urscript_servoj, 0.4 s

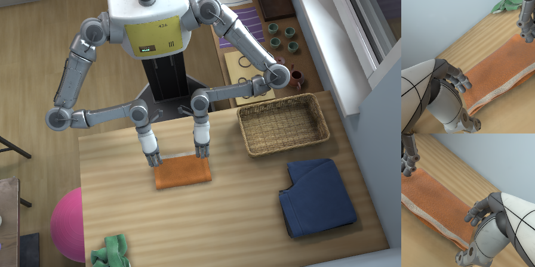R joints 44 46 -74 132 10 -89 88, 529 -98 59, 10 3 -99, 99 7 10, 61, tips 12 12 134, 25 89 135, 6 90 135, -12 90 132. L joints 51 49 -82 132 12 -84 94, 534 95 58, 10 -3 -99, -99 10 -10, 61, tips 12 -12 135, 25 -90 136, 7 -89 136, -11 -90 131. Torso joints 712. Base. Camera 1074 49 1534, -38 4 -92, 19 98 -4
servoj([0.7726, 0.7965, -1.2993, 2.3085, 0.1734, -1.5506, 1.5422]) # right
rq_move(104) # right
set_thumb([0.012, 0.012, 0.134]) # right
set_index([0.025, 0.089, 0.135]) # right
set_middle([0.006, 0.090, 0.135]) # right
set_ring([-0.012, 0.090, 0.132]) # right
servoj([0.8946, 0.8484, -1.4308, 2.3015, 0.2057, -1.4633, 1.6369]) # left
rq_move(104) # left
set_thumb([0.012, -0.012, 0.135]) # left
set_index([0.025, -0.090, 0.136]) # left
set_middle([0.007, -0.089, 0.136]) # left
set_ring([-0.011, -0.090, 0.131]) # left
set_torso([0.712])
set_base([0.000, 0.000, 0.0000])

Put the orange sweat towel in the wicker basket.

servoj([0.7156, 0.7817, -1.3530, 2.2521, 0.0363, -1.5027, 1.5701]) # right
set_thumb([0.013, 0.012, 0.134]) # right
set_index([0.025, 0.090, 0.135]) # right
set_ring([-0.011, 0.090, 0.131]) # right
servoj([0.8364, 0.8321, -1.4806, 2.2447, 0.0682, -1.4114, 1.6558]) # left
set_thumb([0.012, -0.012, 0.134]) # left
set_middle([0.007, -0.090, 0.136]) # left
set_ring([-0.011, -0.091, 0.131]) # left
set_base([0.000, 0.000, -0.0001])
